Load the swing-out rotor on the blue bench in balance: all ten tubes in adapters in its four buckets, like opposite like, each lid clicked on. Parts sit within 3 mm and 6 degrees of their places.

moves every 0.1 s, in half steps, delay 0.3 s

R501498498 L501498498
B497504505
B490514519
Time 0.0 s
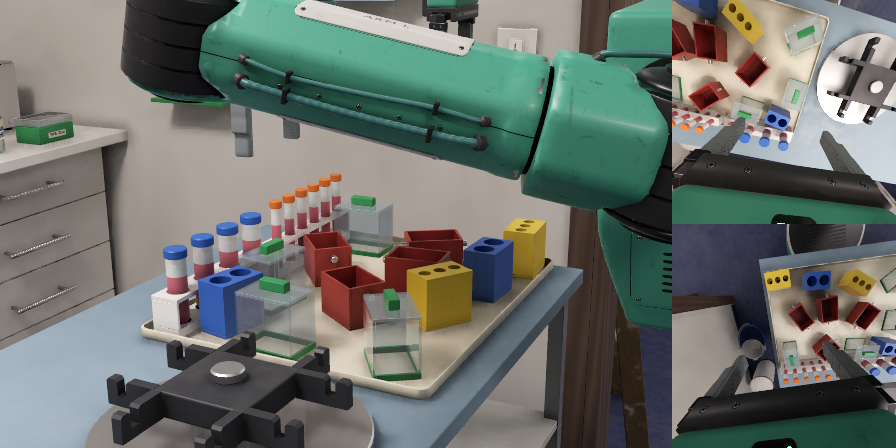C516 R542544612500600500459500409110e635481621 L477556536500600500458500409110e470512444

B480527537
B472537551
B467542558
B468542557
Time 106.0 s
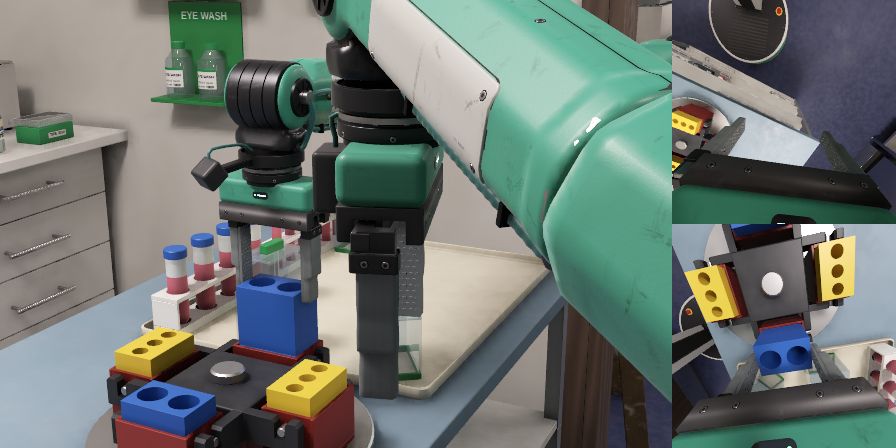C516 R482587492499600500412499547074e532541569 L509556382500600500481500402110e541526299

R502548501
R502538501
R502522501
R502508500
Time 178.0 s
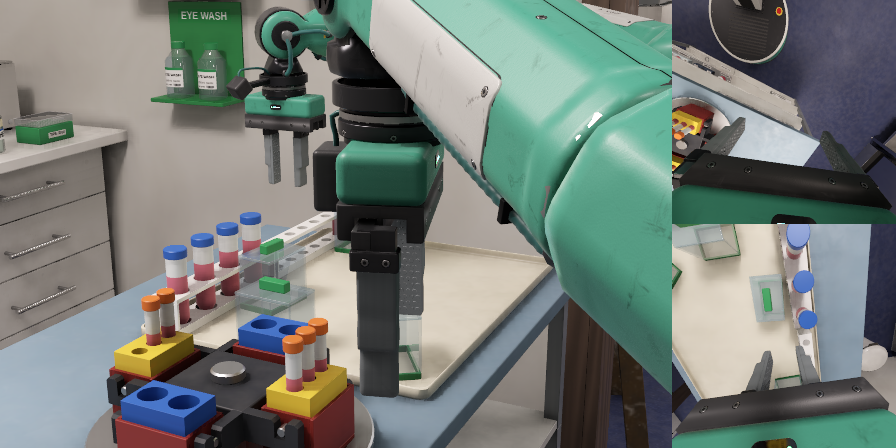C516 R481580591500600500412500547034e573525601 L509556382500600500481500402110e541526298

R533502603
R534502605
R534502605e507498502
R534500605500500500500
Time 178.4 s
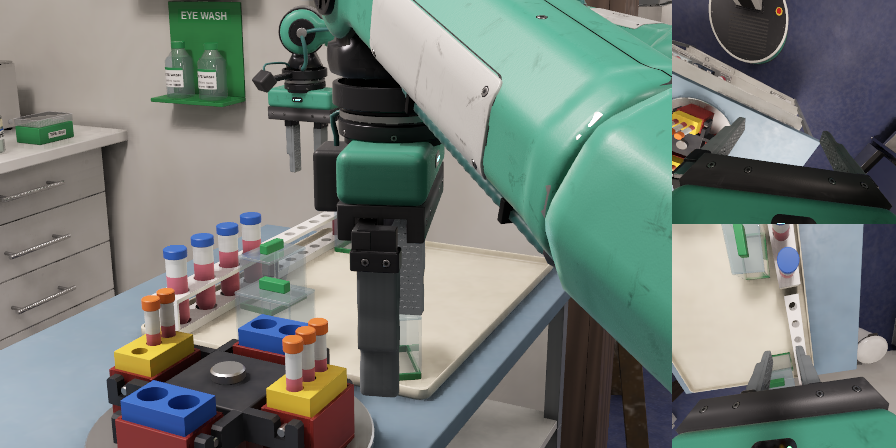C516 R487581614500600500412500547034e580527604 L509556382500600500481500402110e541526299

R532500597
R525510576
R517516552
R508512525
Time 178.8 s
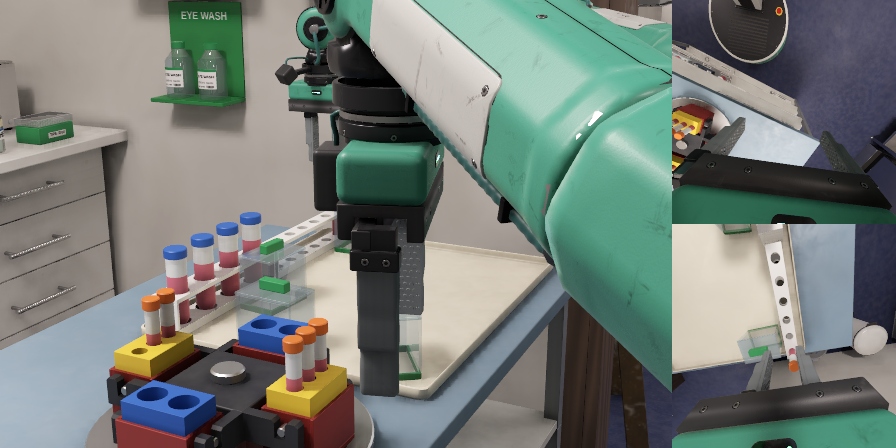C516 R493581636500600499412500547034e581528604 L509556382500600500481500402110e541526299

R504504509
hold
hold
hold
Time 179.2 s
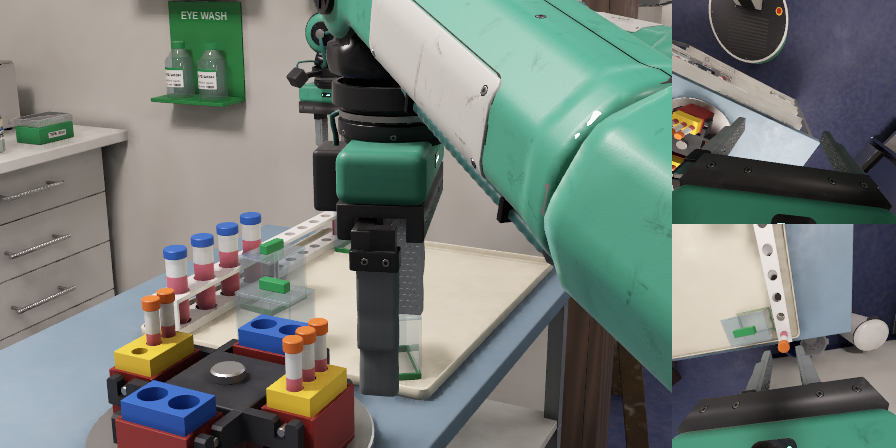C516 R495584643500600500412500547034e580529604 L509556382500600500481500402110e541526299

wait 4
R501498496
R501498494
hold
hold
hold
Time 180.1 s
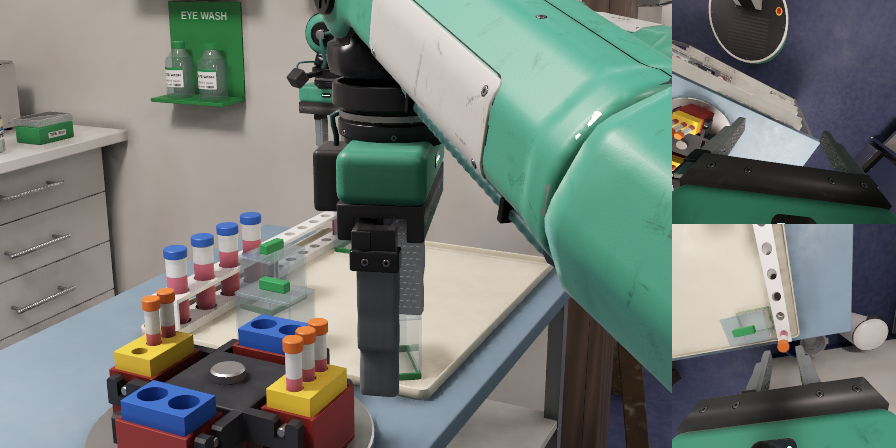C516 R495584643500600500412500547034e580529604 L509556382500600500481500402110e541526299

R503512497
R503526497500498500500
R503530497
R502524500
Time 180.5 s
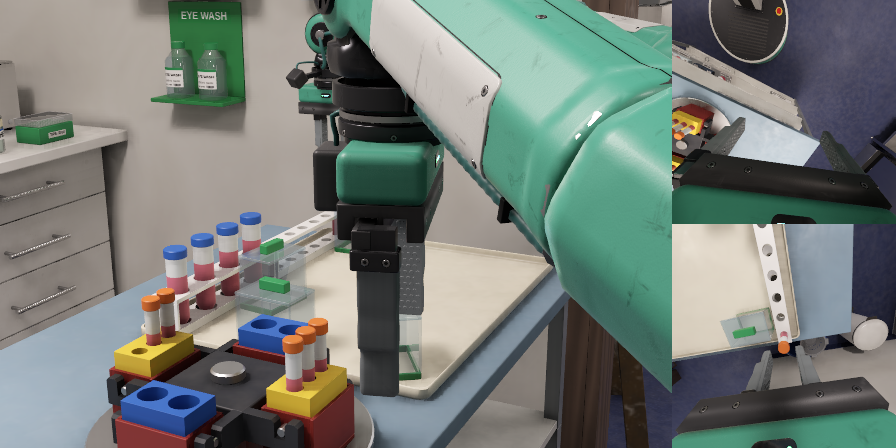C516 R495585643500600500412500547034e580529604 L509556382500600500481500402110e541526299

R501522498
R501520498
hold
R502502500
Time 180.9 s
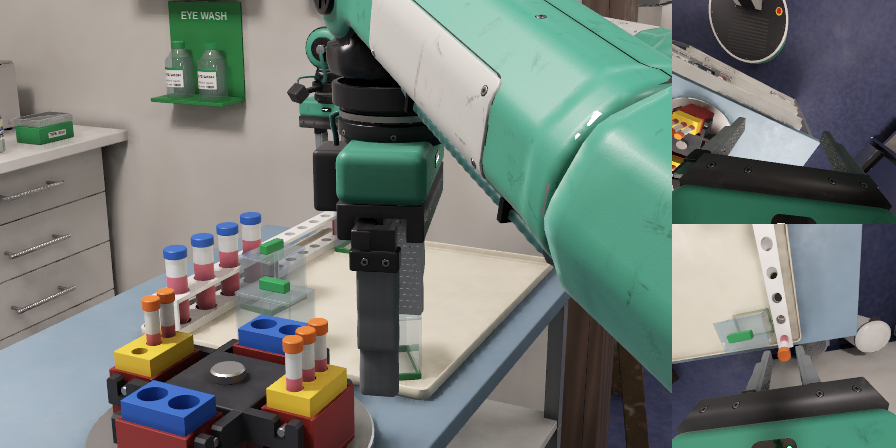C516 R495591643500600500411500546034e580531604 L509556382500600500481500402110e541526299

hold
R503498497500500500466
hold
hold
hold
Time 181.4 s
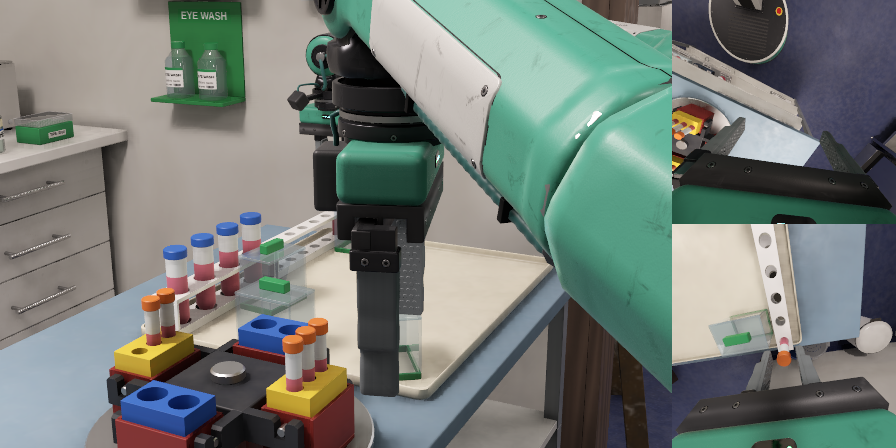C516 R495593643500600500411500546034e580532604 L509556382500600500481500402110e541526299

hold
hold
R502464500
R502430500
R501400498
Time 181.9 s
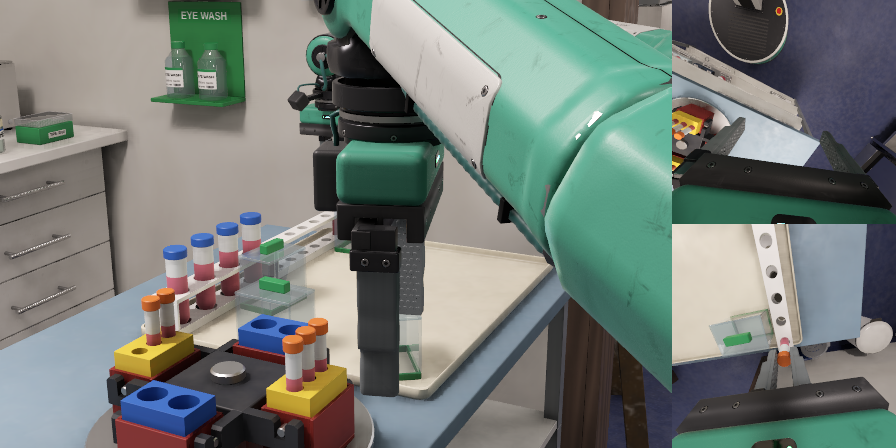C516 R496593642500600500411500546018e580532604 L509556382500600500481500402110e541526299

R500390492
R494390475
R488406451e488462493
R477436423e494472493
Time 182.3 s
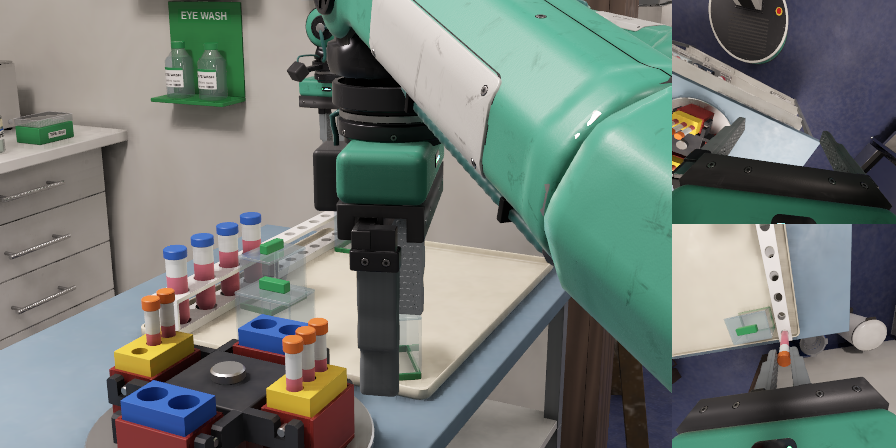C516 R495576642499600500411500546018e580527604 L509556382500600500481500402110e541526299

R472462400e488480495
R469480390
R469484388
R469486388
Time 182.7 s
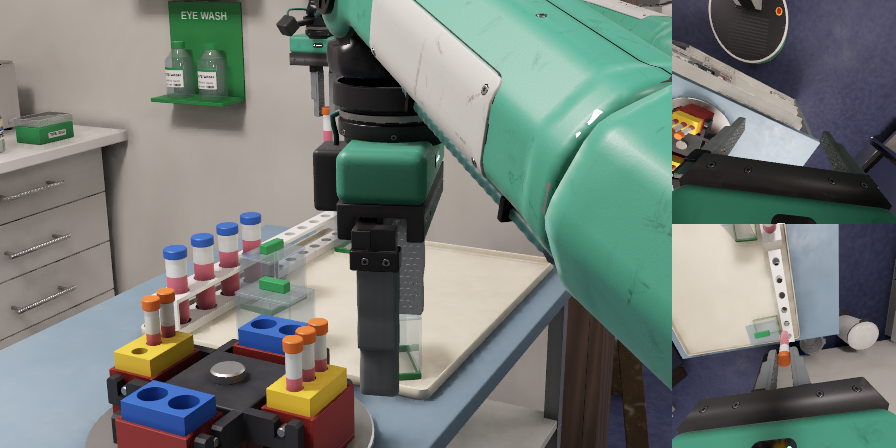C516 R491562628500600500411500546018e580521603 L509556382500600500481500402110e541526299

R468486386500500500500
R469486388
R469484388
R469484388e458482477
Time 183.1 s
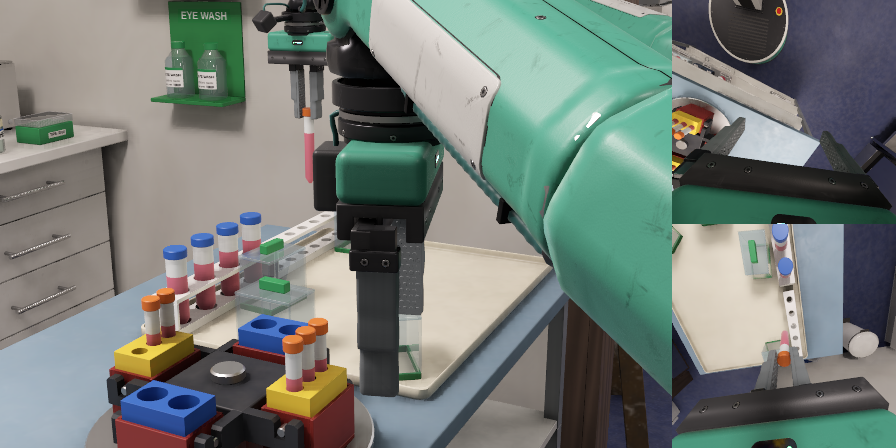C516 R484559605500600500411500546018e576519601 L509556382500600500481500402110e540526299

R469486388
R469486388
R469484388
R469484388
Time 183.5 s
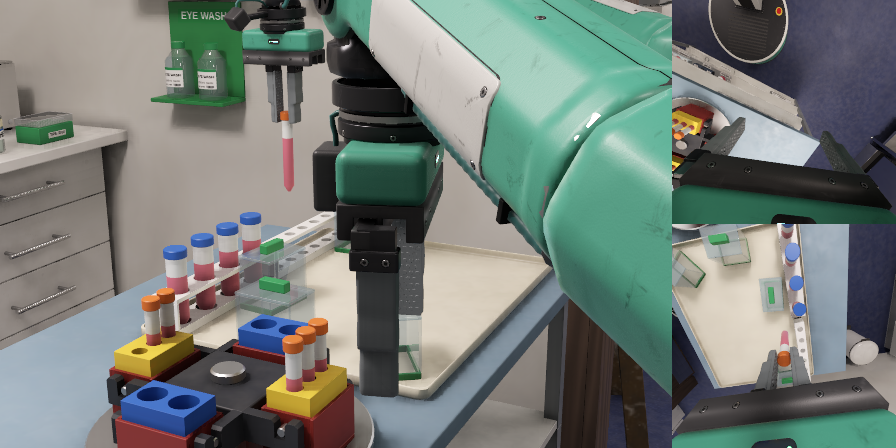C516 R477556579500600500411500546018e568516597 L509556382500600500481500402110e540526299

R469486390
R469486388e442482454
R469486390e440478449
R469484390
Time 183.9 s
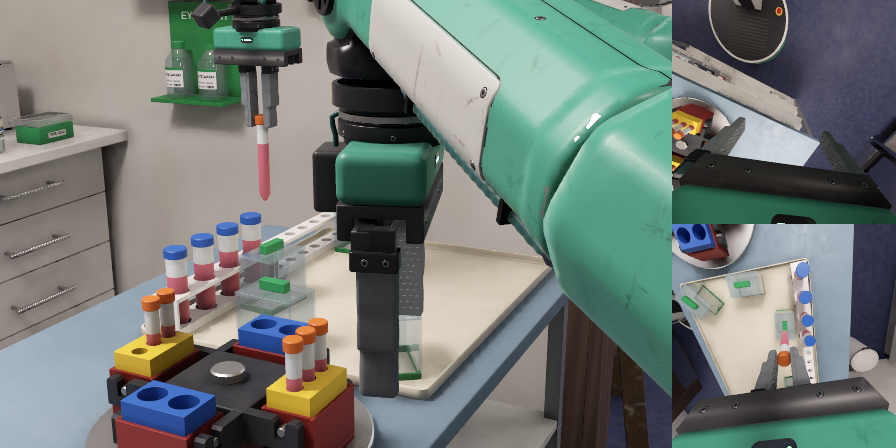C516 R471553558500600500411500546018e557513590 L509556382500600500481500402110e541526299

R469484390
R469486388
R471486390
R471486390
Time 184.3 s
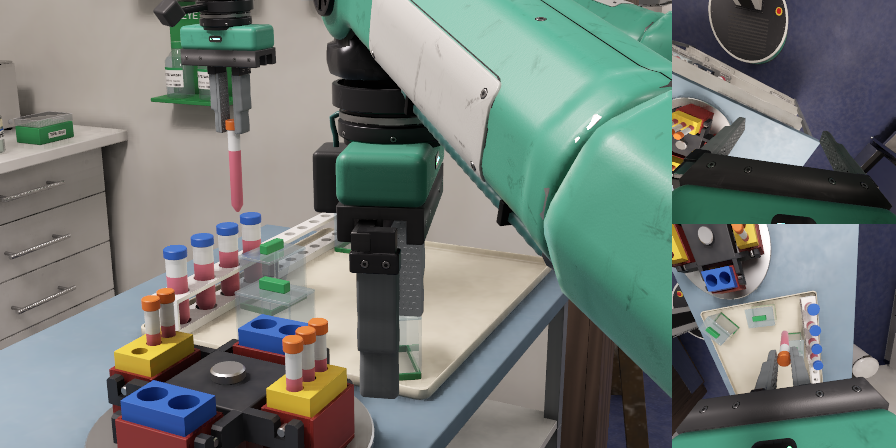C516 R463550532500600500411500546018e544509579 L509556382500600500481500402110e541526299

R471486390
R471486390e449484416
R471486390
R470486392
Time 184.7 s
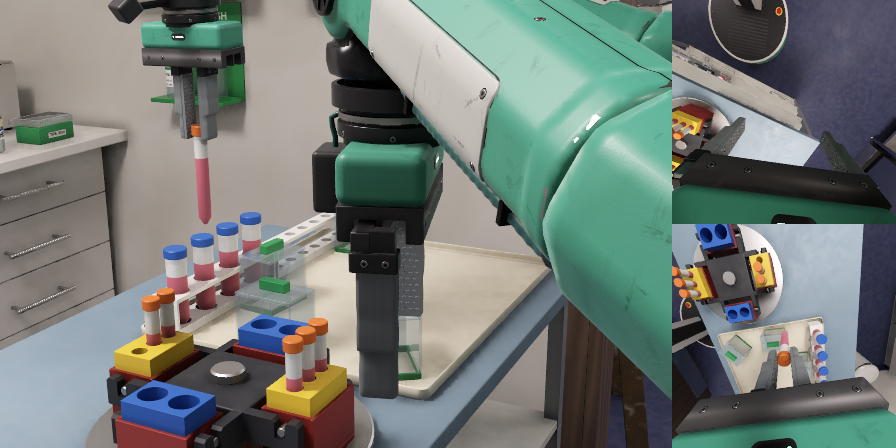C516 R457548512501600500411500546018e532507564 L509556382500600500481500402110e541526299

R472490392
R473506397
R476532409
R485570446
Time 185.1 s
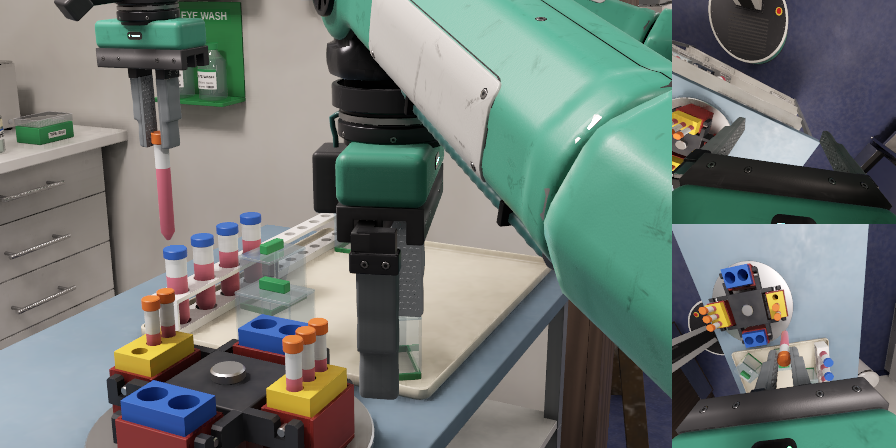C516 R450546489501600500411501546018e523504544 L509556382500600500481500402110e541526298

R495594481
R502590501
R503566505
R504536501
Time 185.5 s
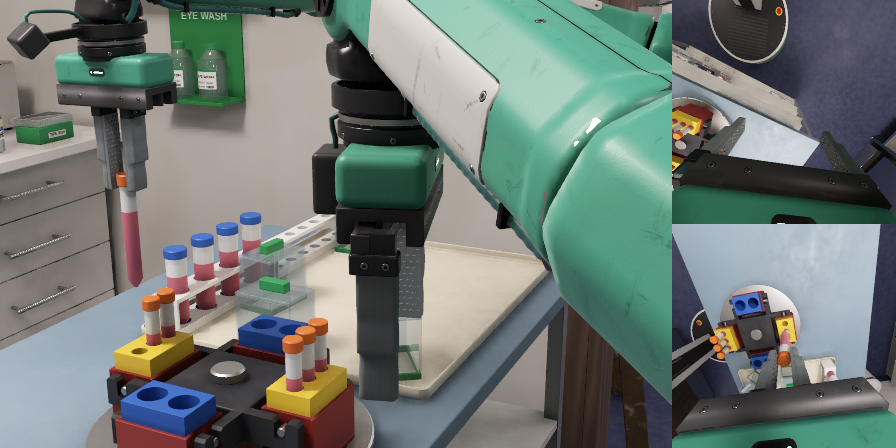C516 R446558475500600501411500546018e518511535 L508556381500600500481500402110e540526299

R504514499
hold
R503498503
hold
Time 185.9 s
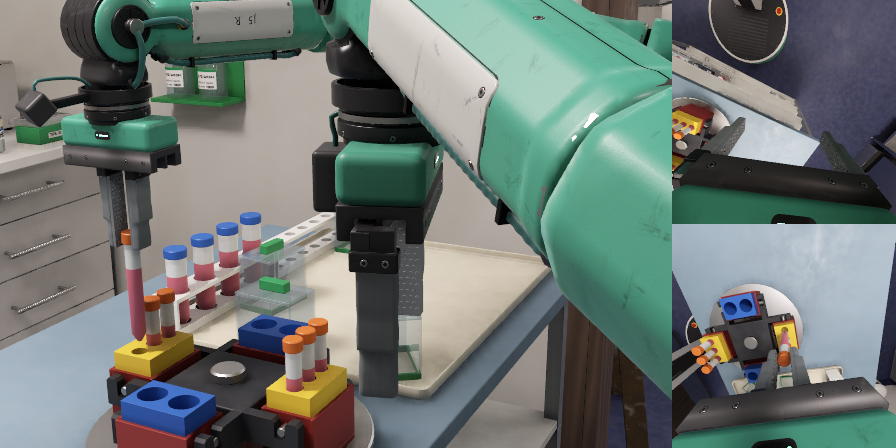C516 R446568475500600500411500546018e517516536 L509556382500600500481500402110e541526299

R503498503
hold
hold
hold
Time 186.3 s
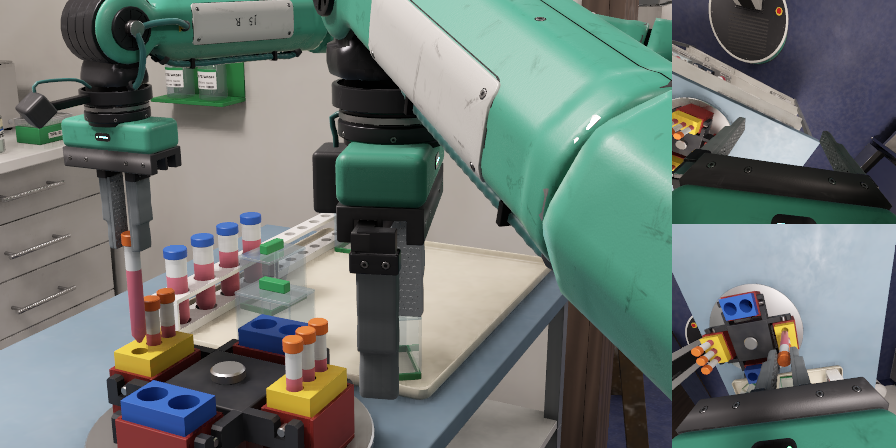C516 R446568476500600500411500546018e517516536 L509556382500600500481500402110e541526299

hold
R503498505
hold
hold
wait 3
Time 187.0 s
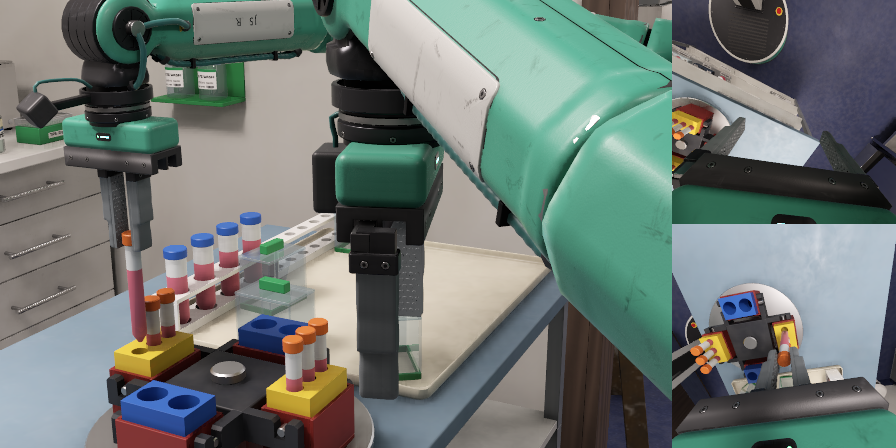C516 R446568476500600500411500546018e517516537 L509556382500600500481500402110e541526299

R505498503
hold
hold
R502498501
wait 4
R502504500
R499510496
R499520496
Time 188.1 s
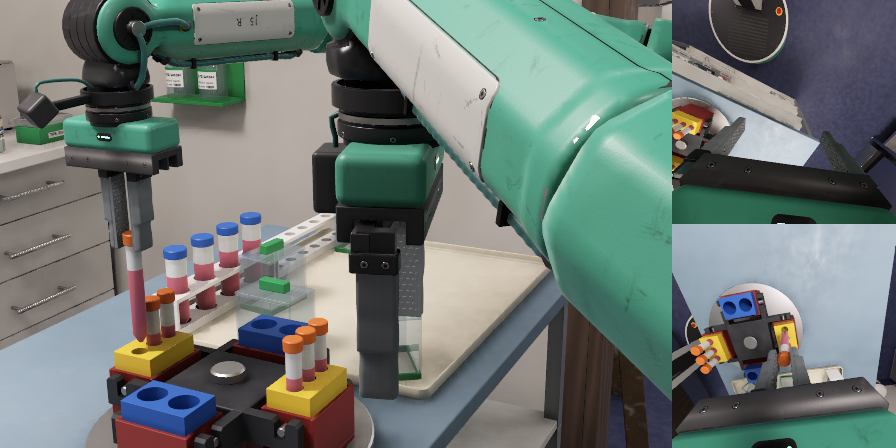C516 R446568476500600500411500546018e517516537 L509556382500600500481500402110e541526299

R500528500
R502536501
R503538503
R503538503
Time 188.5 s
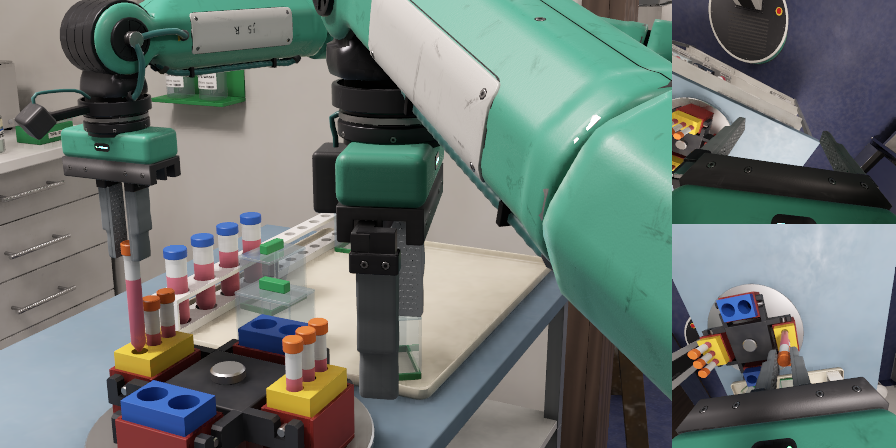C516 R446572475500600500411500546018e517518536 L509556382500600500481500402110e541526299

R502540501
R502540501
R502538501
R502530501
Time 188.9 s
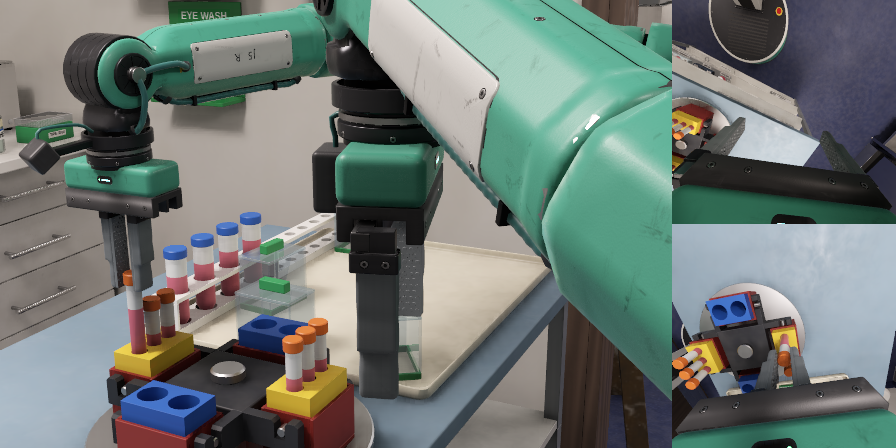C516 R446581476500600500411500546018e516522536 L509556382500600500481500402110e541526299

R504522501
R504510501
hold
hold
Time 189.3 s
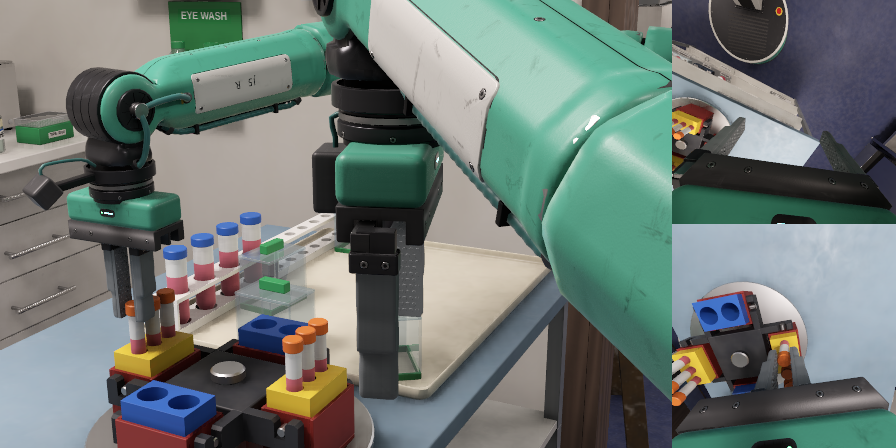C516 R446588475500600500411500546018e516526537 L509556382500600500481500402110e541526299

R502502501500500500500
R502498501
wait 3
R502498501500500500513
hold
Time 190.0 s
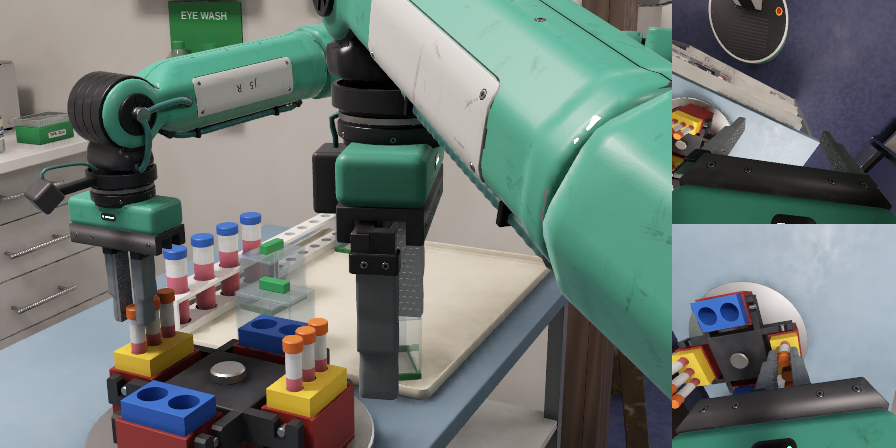C516 R446588475500600500411500546018e516526537 L509556382500600500481500402110e541526299

hold
hold
hold
hold
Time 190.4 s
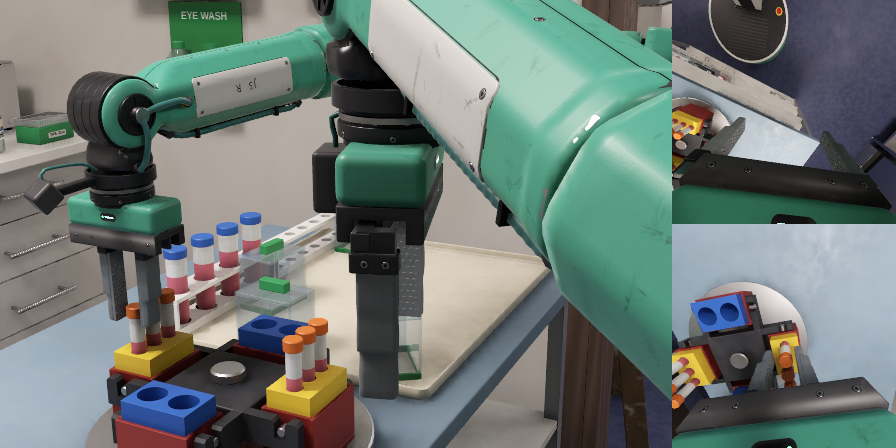C516 R446588475500600500411500546031e516526536 L509556382500600500481500402110e541526299

hold
hold
hold
hold
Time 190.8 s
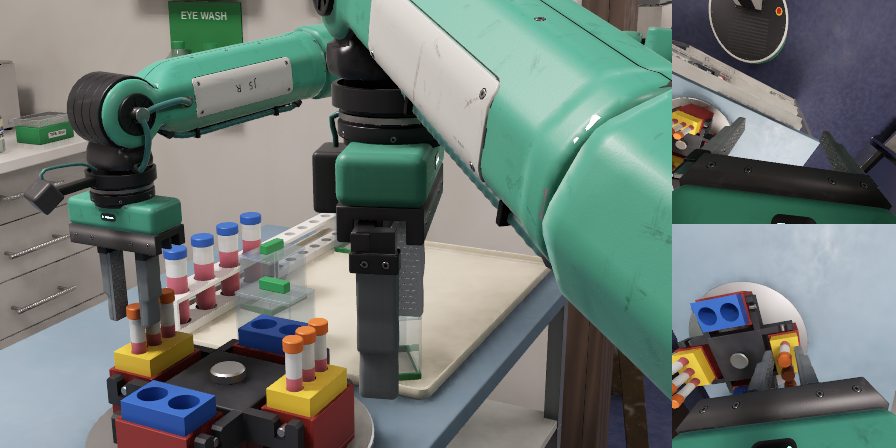C516 R446588475500600500411500546031e516526536 L509556382500600500481500402110e541526299

R503474512
R504452524500500500503
R506444552
R509456580500500500507
R508474601
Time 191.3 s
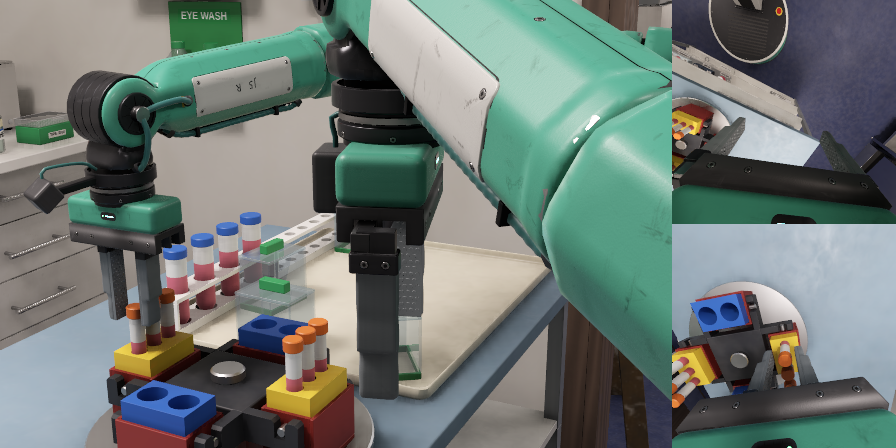C516 R446585477500600500411500546031e516523538 L508556382500600500481500402110e541526299

R507492607498500500512
R507506607
R509508607500500500503
R509508605
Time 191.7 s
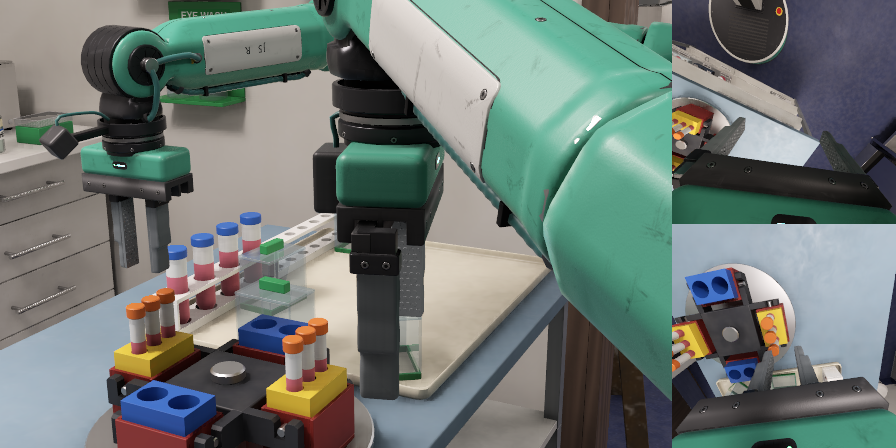C516 R447577493500600500411500546037e522521552 L509556382500600500481500402110e541526299

R509506605
R509506607
R509506607
R509508607e530504540
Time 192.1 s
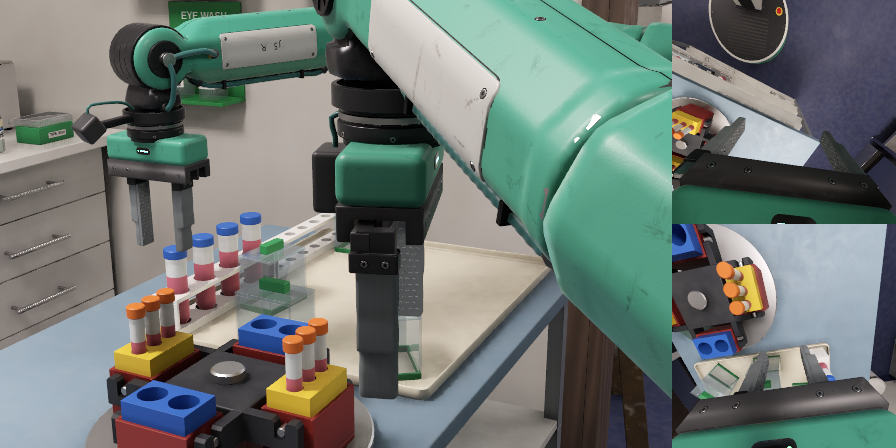C516 R448580518500600500411500546046e529523564 L509556382500600500481500402110e541526298

R509508605
R509506605
R508508601
R507514579
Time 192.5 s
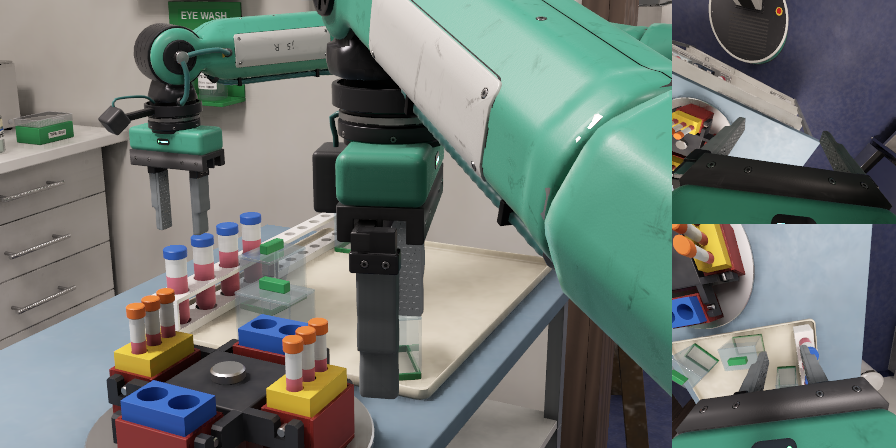C516 R449581537500600500411500546046e536524574 L509556382500600500481500402110e541526298

R506518550
R504514524
R503506512
hold
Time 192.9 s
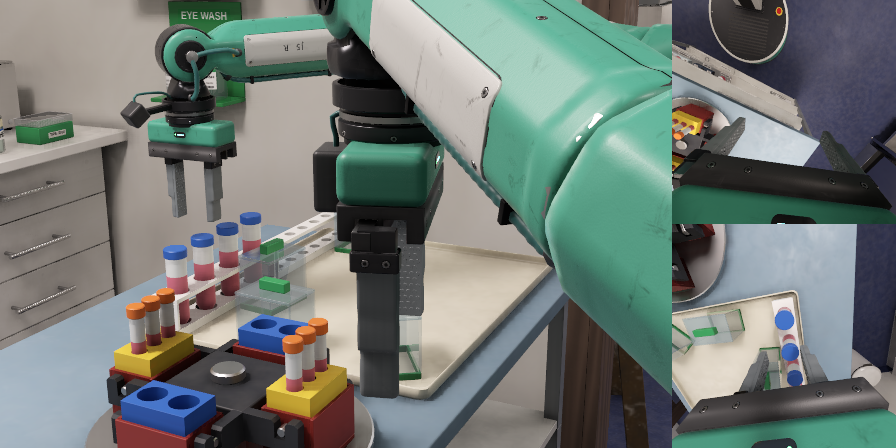C516 R450584556500600500411500546046e541526579 L509556382500600500481500402110e541526298

hold
hold
hold
hold
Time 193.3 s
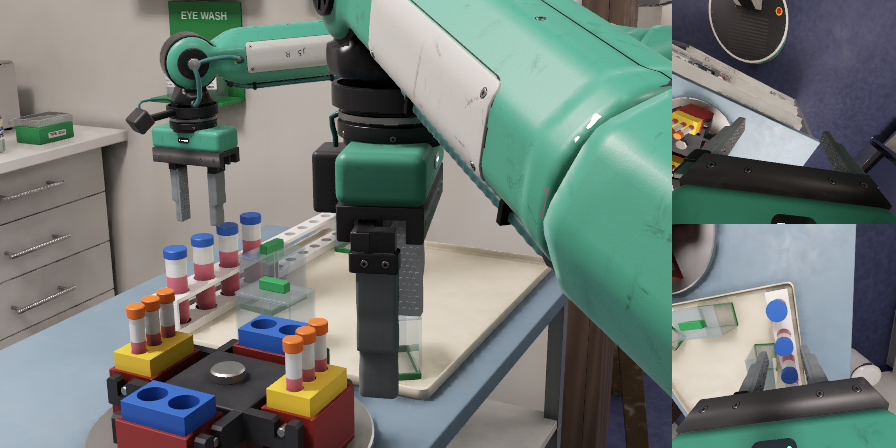C516 R450585558500600500411500546046e541527580 L509556382500600500481500402110e541526298

hold
hold
R501498498
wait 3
R504514501500502500500
R504528501
R504532501
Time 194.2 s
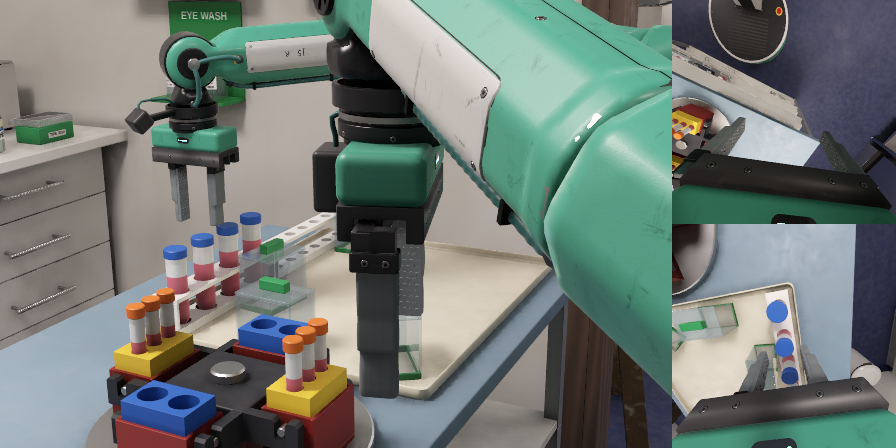C516 R450585558500600500411500546046e541526580 L509556382500600500481500402110e541526298

R502526501
R502522501
R502520501
R502512500
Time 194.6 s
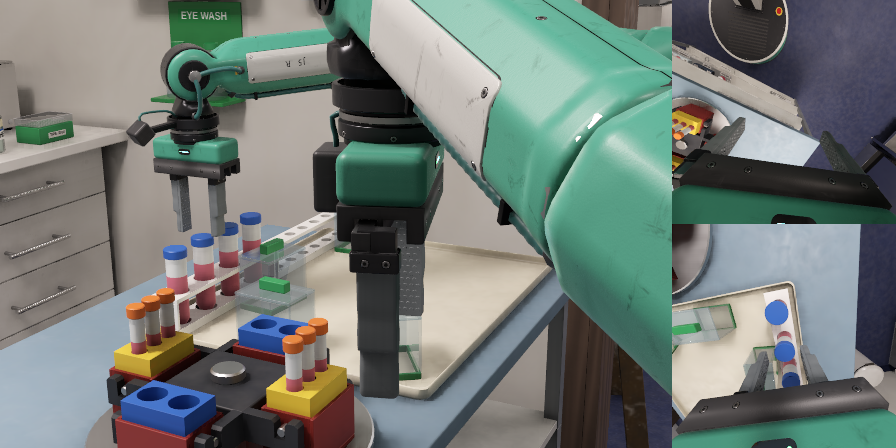C516 R451591558500600500412500547046e541529580 L509556382500600500481500402110e541526298

hold
hold
R502498500500500500460
R502498501500500500460
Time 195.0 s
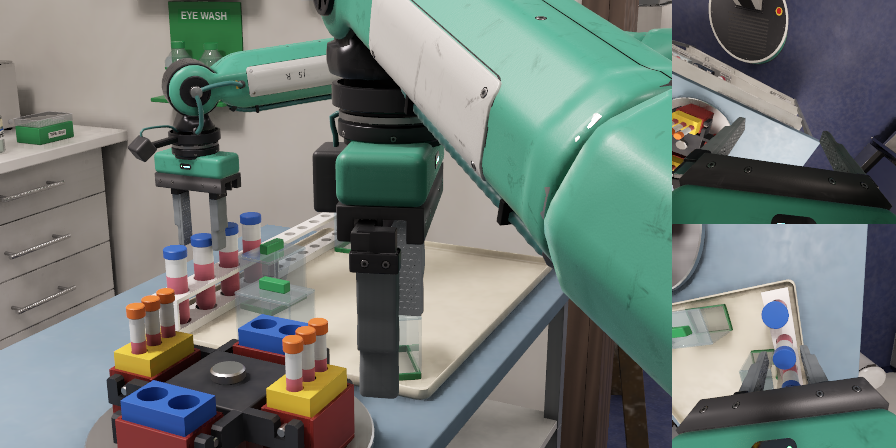C516 R450594558500600500412500547046e541531580 L509556382500600500481500402110e541526298

R502498501500500500460
R504498501500500500490
R504498499500500500490
R502498500500500500490
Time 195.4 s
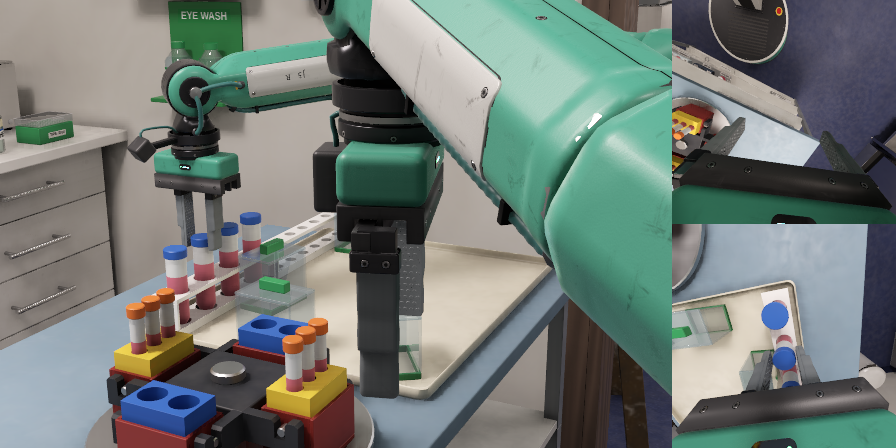C516 R450594558500600500412500547031e541531580 L509556382500600500481500402110e541526298

hold
hold
hold
hold
hold
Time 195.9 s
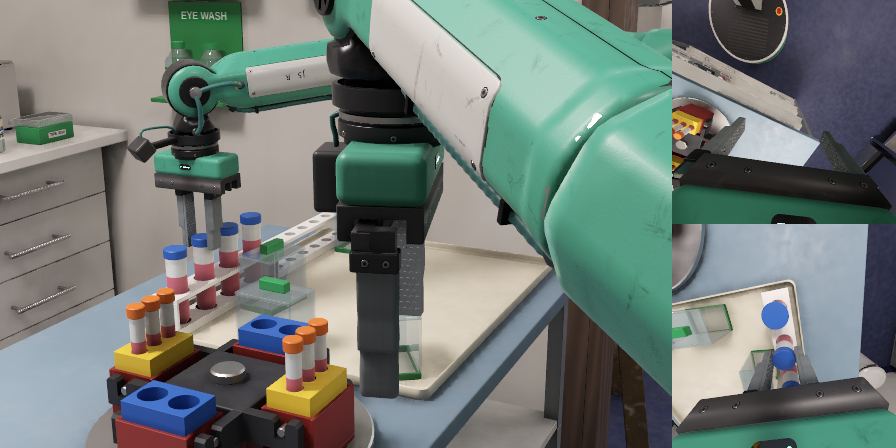C516 R450594558500600500412500547030e540531580 L509556382500600500481500402110e541526298

R502468501
R502434501
R504402499
R505392495500502500500e495450489
R504388483500508500500e496446484
R504396466500514500500
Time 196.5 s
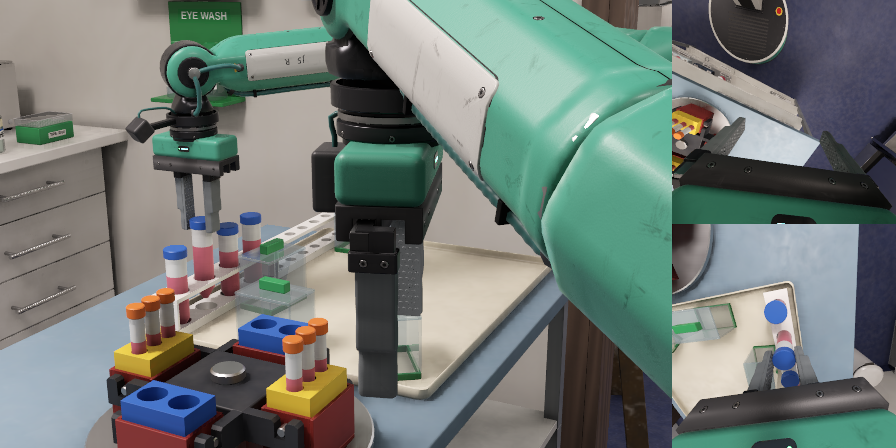C516 R451583558500600500412500547030e541526580 L509556382500600500481500402110e541526298

R509412442500524500500
R510430421500530500500
R511452411500536500500
R512470406500538500500
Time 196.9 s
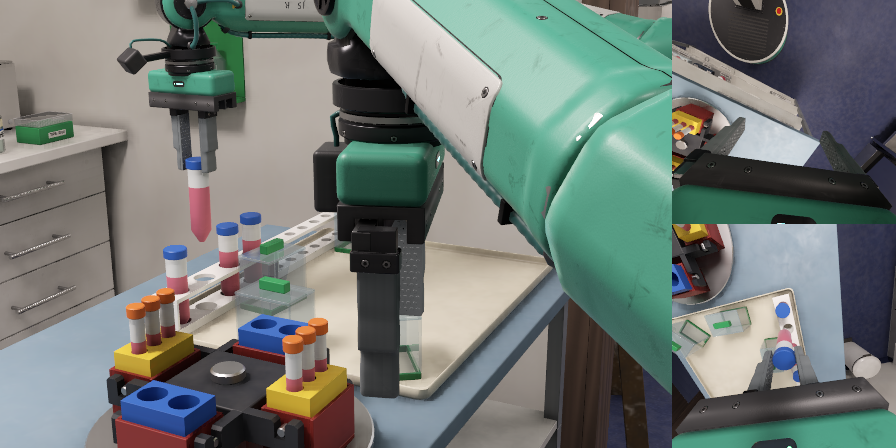C516 R451562551500600500417500556030e540515577 L509556382500600500481500402110e541526298

R513482408500538500500
R513488408500538500500
R513494408500538500500e477484464
R512496406500538500500
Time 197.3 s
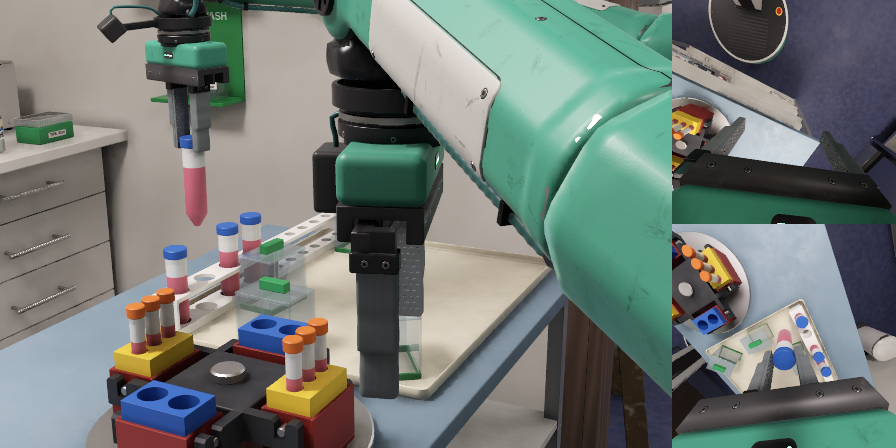C516 R453555532500600500435500576030e537511571 L509556382500600500481500402110e541526298

R512498406500538500500
R513500408500538502500
R513498408500538502500
R513498410498538500500
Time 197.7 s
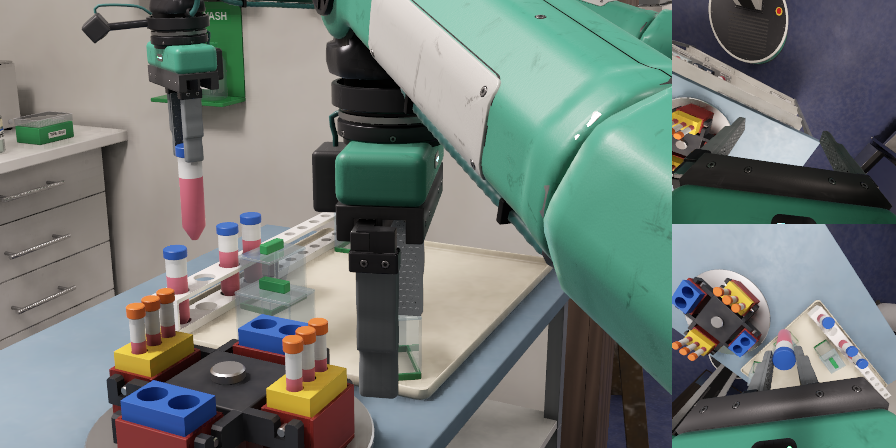C516 R456554510500600500461500592030e532508564 L509556382500600500481500402110e541526298

R513498408498536500500
R513498408500536500500
R513498408500538500500e477486440
R513498408500538500500
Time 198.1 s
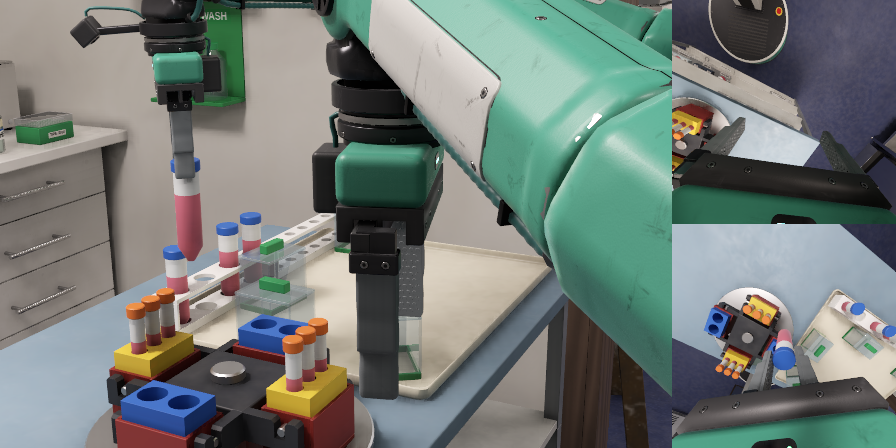C516 R458555493500600500484500599030e527506555 L509556382500600500481500402110e541526298

R513498408500538502500
R513500408499538502500
R515506410498538500500
R513514410500538500500
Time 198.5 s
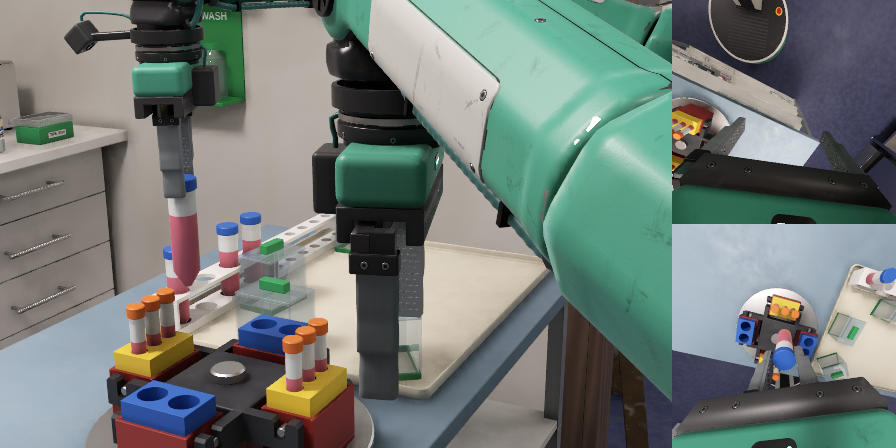C516 R460555473500600501512499599030e523502542 L509556382500600500481500402110e541526299

R512534415500536500500
R512552423500532500500
R508558449498522500500
R505552476499510502500
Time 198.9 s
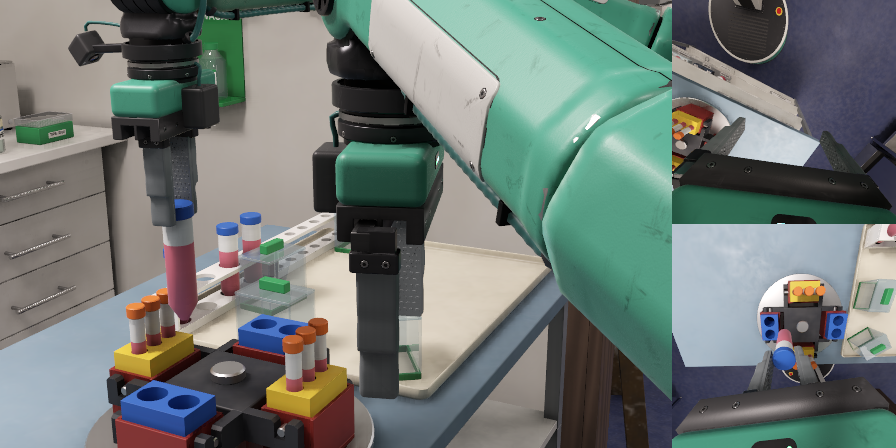C516 R462560452500600500541500591030e519503528 L509556382500600500481500402110e540526299

R503534495
R504514501
R504500501500500500500
hold
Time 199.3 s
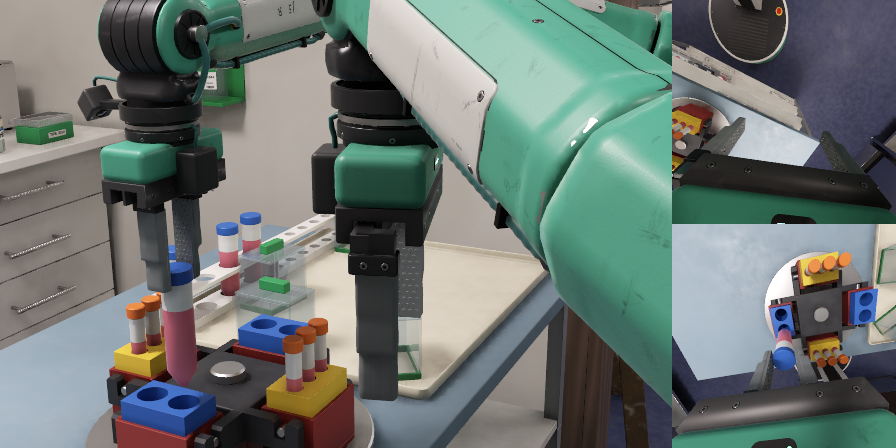C516 R463569447500600500547500588030e516507523 L508556382500600500481500402110e540526299

hold
hold
hold
hold
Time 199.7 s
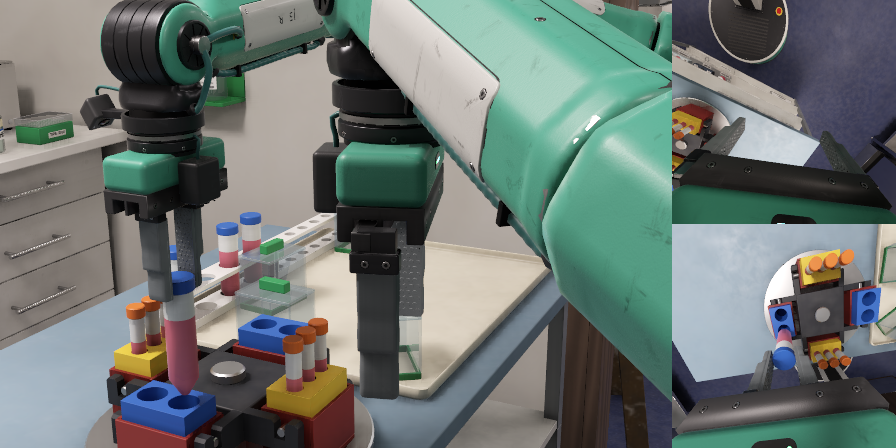C516 R463570447500600500547500588030e516507523 L509556382500600500481500402110e540526299

hold
R503498503
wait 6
R502502501
R500510502
R500522502
R500530502498500500500
R502534501
